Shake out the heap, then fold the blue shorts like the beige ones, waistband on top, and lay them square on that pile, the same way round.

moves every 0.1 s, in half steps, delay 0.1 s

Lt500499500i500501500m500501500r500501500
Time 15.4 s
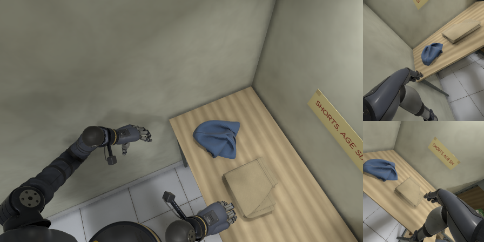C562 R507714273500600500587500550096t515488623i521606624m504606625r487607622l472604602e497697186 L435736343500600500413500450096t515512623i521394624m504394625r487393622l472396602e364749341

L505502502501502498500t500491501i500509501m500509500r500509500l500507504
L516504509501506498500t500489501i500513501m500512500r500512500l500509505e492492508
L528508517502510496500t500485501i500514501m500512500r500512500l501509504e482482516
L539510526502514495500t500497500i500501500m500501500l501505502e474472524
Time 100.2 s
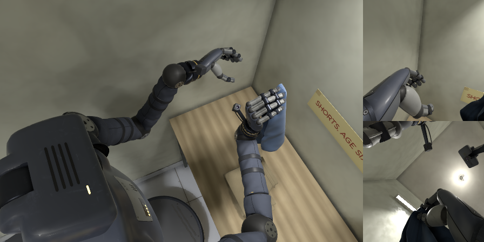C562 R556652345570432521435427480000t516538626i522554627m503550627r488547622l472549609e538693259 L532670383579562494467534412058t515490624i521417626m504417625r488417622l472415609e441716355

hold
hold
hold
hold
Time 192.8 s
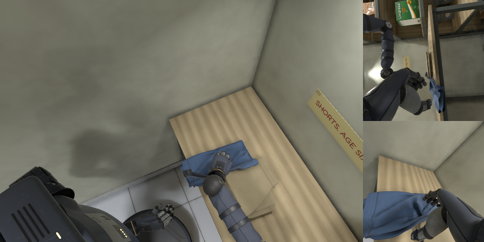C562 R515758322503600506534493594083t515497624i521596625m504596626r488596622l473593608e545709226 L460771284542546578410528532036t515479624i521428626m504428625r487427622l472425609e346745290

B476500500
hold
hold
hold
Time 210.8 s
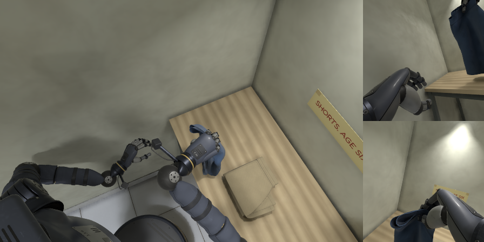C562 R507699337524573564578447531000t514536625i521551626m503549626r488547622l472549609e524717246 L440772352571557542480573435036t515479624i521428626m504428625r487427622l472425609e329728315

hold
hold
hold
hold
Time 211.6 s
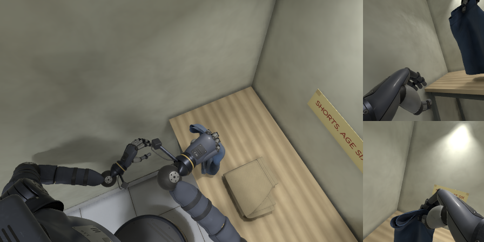C562 R507699337524573564578447531000t514536625i521551626m503549626r488547622l472549609e524717246 L440772352571557542480573435036t515479624i521428626m504428625r487427622l472425609e329728315

hold
hold
hold
hold
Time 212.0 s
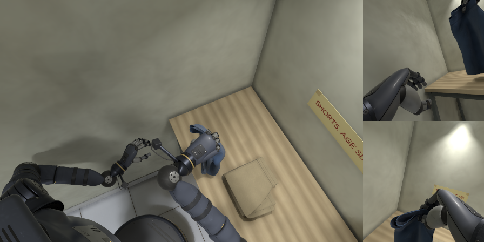C562 R507699337524573564578447531000t514536625i521551626m503549626r488547622l472549609e524717246 L440772352571557542480573435036t515479624i521428626m504428625r487427622l472425609e329728315

hold
hold
hold
hold
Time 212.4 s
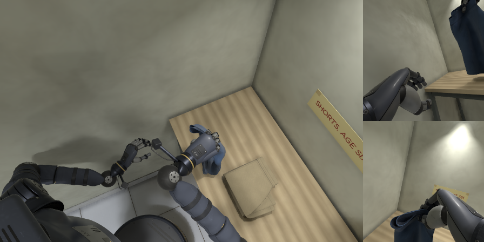C562 R507699337524573564578447531000t514536625i521551626m503549626r488547622l472549609e524717246 L440772352571557542480573435036t515479624i521428626m504428625r487427622l472425609e329728315

hold
hold
hold
hold
hold
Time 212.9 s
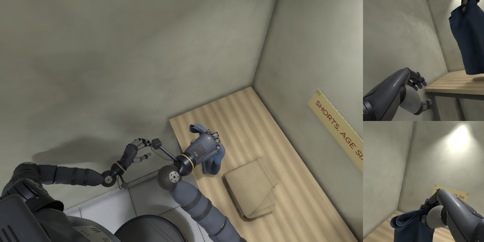C562 R507699337524573564578447531000t514536625i521551626m503549626r488547622l472549609e524717246 L440772352571557542480573435036t515479624i521428626m504428625r487427622l472425609e329728315

hold
hold
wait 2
R506498503499498501500
R513498507499494501500
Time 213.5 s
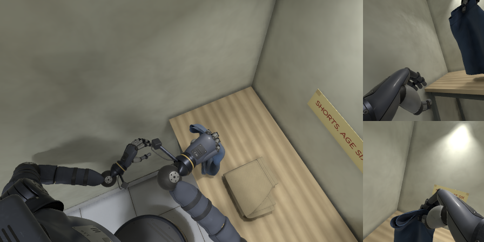C562 R507699337524573564578447531000t514536625i521551626m503549626r488547622l472549609e524717246 L440772352571557542480573435036t515479624i521428626m504428625r487427622l472425609e329728315

R521496513499490501500
R528496515499488501500
R533496521500486503500
R538496525500484503500
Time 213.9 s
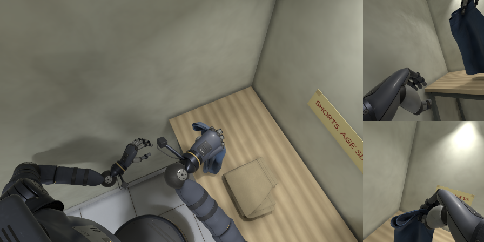C562 R511699340519574564577448537000t515536625i521551626m503549626r488547622l472549609e526716244 L440772352571557542480573435036t515479624i521428626m504428625r487427622l472425609e329728315

R539498526499482501500e525482477
R539498526499482501500e525478477
R543498528500484503500
R545500529500484503500
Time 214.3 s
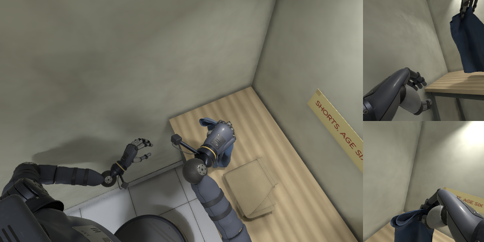C562 R519699346510575565572450547000t515536625i521551626m503549626r488547622l472549609e531713239 L440772353571557542480573435036t515479624i521428626m504428625r487427622l472425609e329728315

R543504531500486500500
R536506529500486500500
R512512516500490500500
R487514501
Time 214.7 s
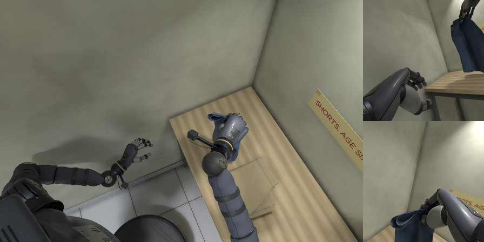C562 R528699352502576565567451555000t515536625i521551626m503549626r488547622l472549609e533710237 L440772352571557542480573435036t515479624i521428626m504428625r487427622l472425609e329728315

R463518491501498499500
R454520486
R451520483500502500500e489518500
R454516483
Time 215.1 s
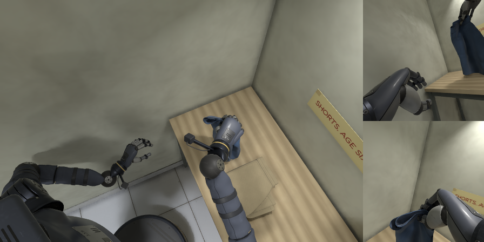C562 R522703351501575566566450556000t515536625i521551626m503549626r488547622l472549609e532714236 L440772352571557542480573435036t515479624i521428626m504428625r487427622l472425609e329728315

R455516485
R458516485500502500500
R461520485500504500500
R461524485500506500500
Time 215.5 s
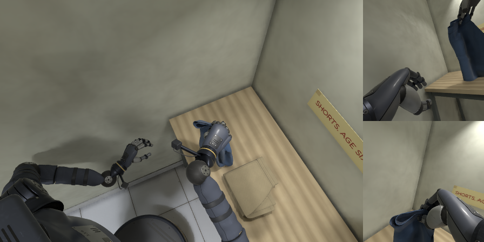C562 R512707348502575566567450555000t515536625i521551626m503549626r488547622l472549609e529717237 L440772352571557542480573435036t515479624i521428626m504428625r487427622l472425609e329728315

R462528486501506499500
R462530486501506499500
R464534485501506499500e479524501
R465534486501506499500e482522501
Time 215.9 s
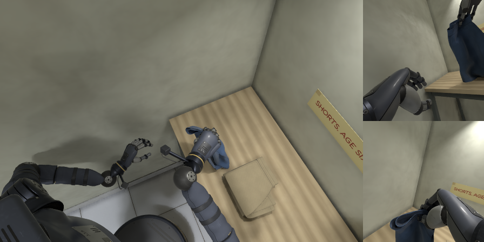C562 R504713345505574567569449552000t515536625i521551626m503549626r488547622l472549609e524723237 L440772352571557542480573435036t515479624i521428626m504428625r487427622l472425609e329728315

R466534488500508497500
R465532486500508497500
R465532486500508497500
R465534486502510496500
